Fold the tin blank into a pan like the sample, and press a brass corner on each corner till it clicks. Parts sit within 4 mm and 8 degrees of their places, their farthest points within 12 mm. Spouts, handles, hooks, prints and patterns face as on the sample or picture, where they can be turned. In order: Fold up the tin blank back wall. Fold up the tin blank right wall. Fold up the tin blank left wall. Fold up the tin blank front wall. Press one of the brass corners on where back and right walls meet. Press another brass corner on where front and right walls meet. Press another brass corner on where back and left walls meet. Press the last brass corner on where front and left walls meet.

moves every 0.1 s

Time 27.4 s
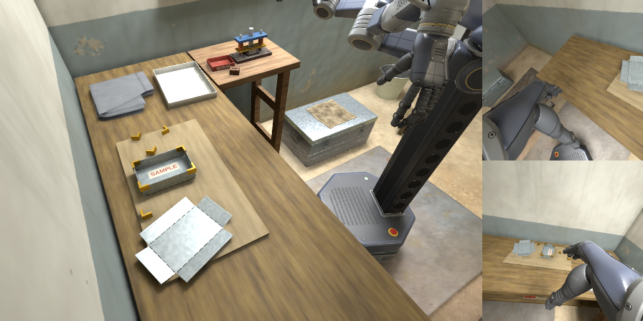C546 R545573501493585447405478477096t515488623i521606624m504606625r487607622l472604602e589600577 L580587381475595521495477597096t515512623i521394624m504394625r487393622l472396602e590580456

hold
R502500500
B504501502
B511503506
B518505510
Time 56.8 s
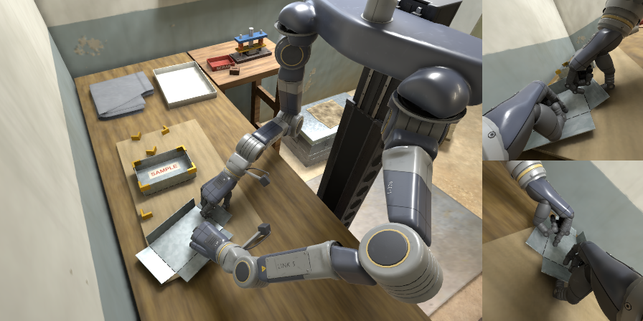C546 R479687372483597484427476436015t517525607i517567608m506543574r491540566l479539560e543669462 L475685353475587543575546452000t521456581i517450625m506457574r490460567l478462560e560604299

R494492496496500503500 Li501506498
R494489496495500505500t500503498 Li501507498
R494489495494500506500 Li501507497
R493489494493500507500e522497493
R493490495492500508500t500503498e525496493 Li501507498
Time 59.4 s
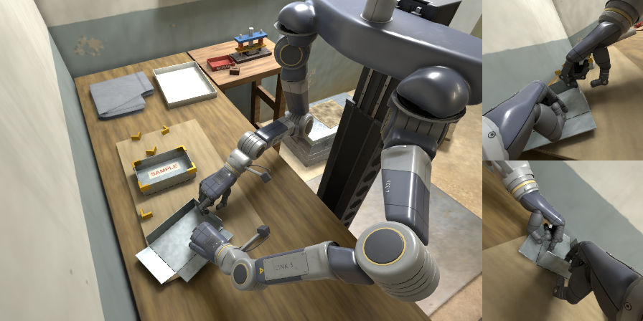C546 R477682371475594476430466438015t517526606i517569608m506543574r491540566l479539560e552667460 L475685353476586545574546452000t521456581i517448625m506457574r490460567l478462560e559603299

R499502501i500496499
Li502513495
R500502501 Li502514495
R500502502
Ri501496498
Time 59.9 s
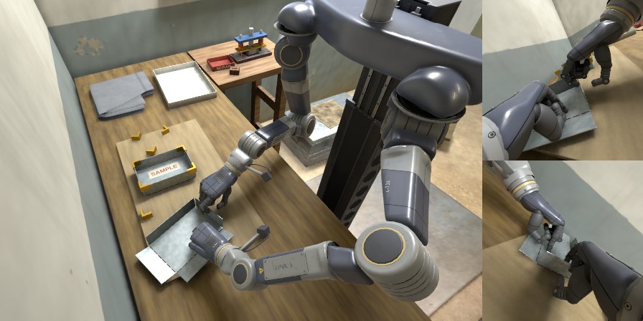C546 R478682372475594476430466438014t518526606i517568608m506543574r491540566l479539560e554667459 L475685353476586545574546451000t521456581i517450625m506457574r490460567l478462560e559604299

Li503515494
Li503515494
hold
hold
R498500498499500501500 L502521498
R496498496498500502500i500497499 L504521499
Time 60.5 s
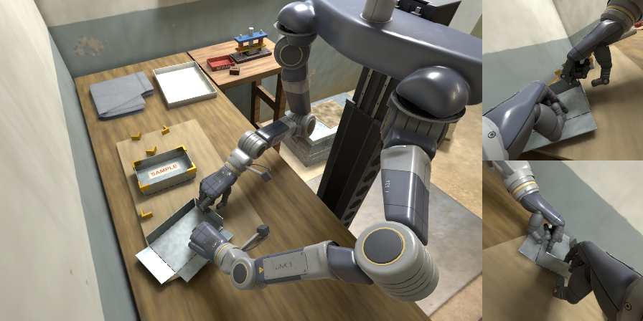C546 R477682372475593475430464438013t518526606i518566607m506543574r491540566l479539560e554667459 L474685353476586544575546452000t521456581i517450625m506457574r490460567l478462560e559603299

R494496495497500503500 L505522501
R494494494497500503500i499500500 L505521502
R494495494497500503500i500502501 L505521503i503516493
R494497495497500502500 Li503517493
R495499495 Li504518492
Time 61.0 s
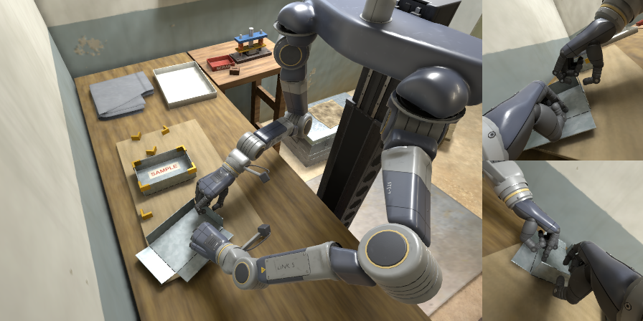C546 R475678369470591470432458440013t517526606i518567607m506543574r491540566l479539560e551667460 L475685353475586544575546452000t521456581i517448626m506457574r490460567l478462560e560604298

R496500496 Li503520491
R496501498 Li504520491
R497502499
R498502499 Li504520491
hold
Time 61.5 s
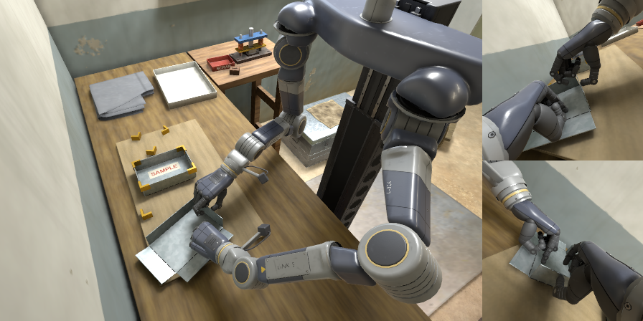C546 R474678368470591470432458440014t518526606i518567607m506543574r491540566l479539560e546668461 L475685353475586544575546452000t521456581i517449625m506457574r490460567l478462560e560604298

Li504521490
Rt499501500 L505522503
R498502499500500501500 Li504522490
hold
Li505523489
R497501499
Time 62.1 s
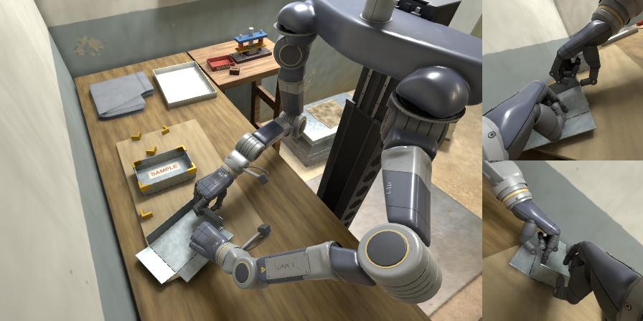C546 R474678367470590470432457440014t517526606i518567607m506543574r491540566l479539560e546668461 L475685353475586544575546452000t521456581i517449625m506457574r490460567l478462560e560604299

Li505524489
Li505524488
hold
Li505523489
Li505524488
Li505525487
R499501501
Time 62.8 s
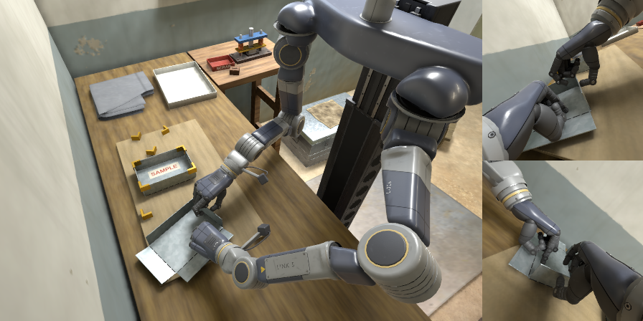C546 R473678367470591470432458440014t517526607i518567607m506543574r491540566l479539560e545668461 L475685353475586544575546452000t521456581i517450625m506457574r490460567l478462560e560604299

R500499502 Li506526487
R502494502 L505520502
R503489502 L505517502i506526486
R501484501 L503512502i506525487
R500481501t501500500 L502506501
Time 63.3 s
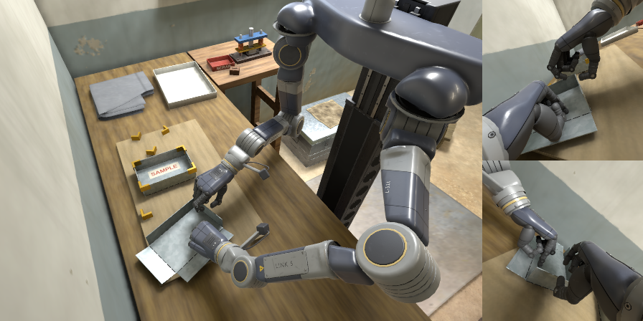C546 R474673368470590470432457440013t517527606i518567607m506543574r491540566l479539560e543669462 L474684353476587543575545452000t521456581i517454624m506457574r490460567l478462560e559603299

R500483501 L501499500
R501488500e470498508 L500490498i505518488
R502494500e481498505 L498477498i503510493
Re494499501 L499469496i499495503
L504470492i498491506
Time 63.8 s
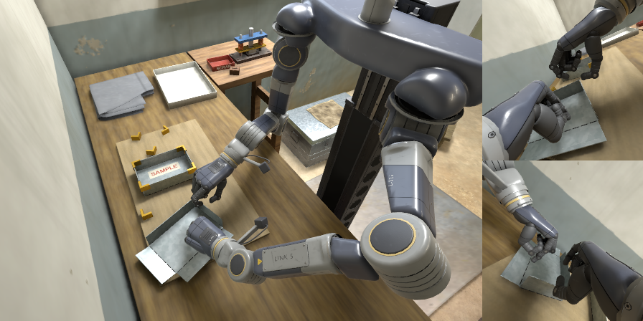C546 R474667368470591470432458440013t518527606i518567607m506543574r491540566l479539560e531668465 L474675352477588542576543451000t521457581i520467617m506457574r490460567l478462560e559593298

L511474486i498490505
L520480480
L527487477i499496502
L524492481i499496502
L516495487
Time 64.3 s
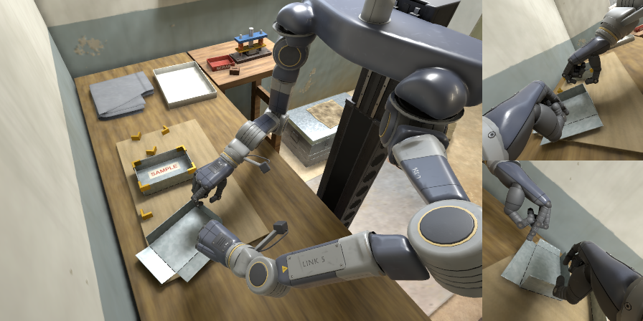C546 R474667368470591470432458440013t518527606i518567607m506543574r491540566l479539560e531668465 L484665341477588542576543451000t521456581i518455624m506457574r490460567l478462560e571582295

L507498495i500497501
R500501501 L502500499
hold
hold
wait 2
R502500501 L500501501
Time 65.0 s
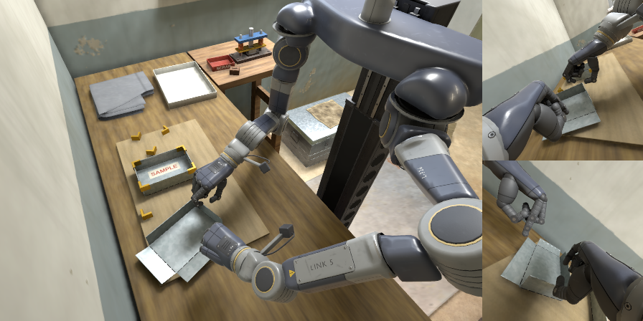C546 R474667368470591470432458440013t518527606i518567607m506543574r491540566l479539560e531668465 L486664340477588542576543451000t521456581i518454624m506457574r490460567l478462560e572581295

R503500502 L499501502
L500501502
hold
hold
hold
Rt507503502i499506503m500500503
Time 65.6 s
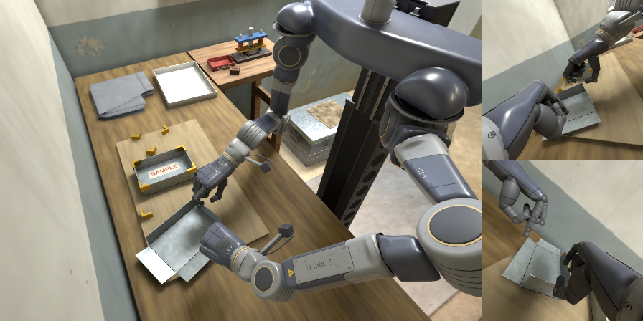C546 R474667368470591470432458440013t518527606i518567607m506543574r491540566l479539560e533669465 L485665340477588542576543451000t521456581i518454624m506457574r490460567l478462560e572582295

Rt528516502i499527509m499502520r500498508l500499503
Rt544535494i503553504m497537548r497516541l498503522
Rt540551479i506558493m497590537r494563552l490531543
Rt516556469i509541486m499604501r493596525l485569532
Rt495544472i507523484r496581493l483577501
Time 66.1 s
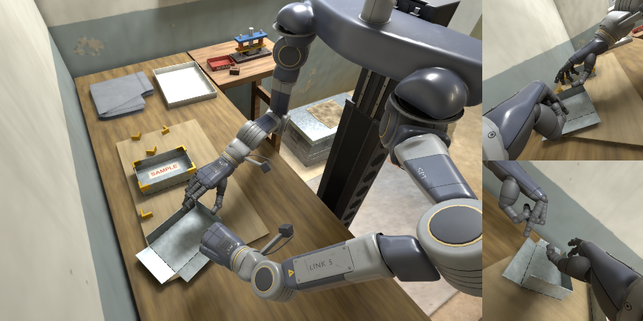C546 R474667368470591470432458440036t570578590i522633607m503626621r485599621l472571604e533668465 L485665340477588542576543451000t521456580i518454624m506457574r490460567l478462560e572582295

Rt491524483m501522487l489550482
Rt493507495i500499501m501503498
Rt496492507i493472521m500474517r500488508l499501499
Rt491477514i491439529m500422513r502444516l503472516
Rt481464512i493420519m501401476r506410488l512432507
